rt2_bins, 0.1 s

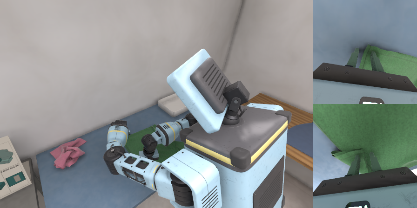R 383 168 18, 0 4 -100, -39 -92 -4, 29. L 663 202 16, 28 -8 -96, -1 -100 8, 35. Base. Camera -112 508 911, 64 -51 -57, -61 -79 2

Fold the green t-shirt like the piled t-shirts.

0 128 129 128 128 128 128 187 128 127 128 128 128 128 174 128 128 128
